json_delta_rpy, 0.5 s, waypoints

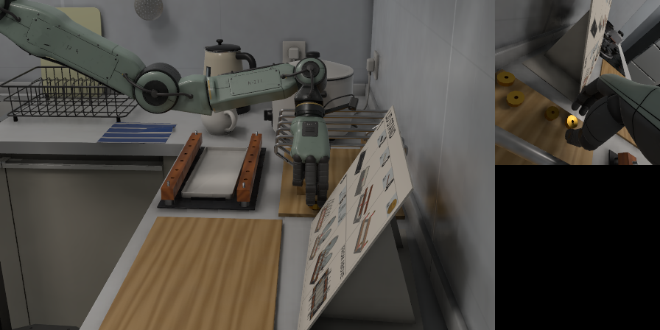R 787 -52 46, -1 0 -100, 0 -100 0, 40, tips 19 26 148, 31 85 150, 8 85 150, -13 49 80. Base. Camera 794 -1322 583, -11 93 -35, 99 12 -1

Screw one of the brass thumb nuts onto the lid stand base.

{"arm": {"position": {"x": -0.8, "y": 0.3, "z": -14.4}, "rotation": {"roll": -0.1, "pitch": -0.2, "yaw": 0.2}, "grip": 0.33, "thumb": {"thumb_x": 0.0, "thumb_y": 2.0, "thumb_z": 0.0}, "index": {"index_x": 0.0, "index_y": -2.0, "index_z": 0.0}, "middle": {"middle_x": 0.0, "middle_y": -1.0, "middle_z": 0.0}, "ring": {"ring_x": 0.0, "ring_y": -0.6, "ring_z": -0.1}}}
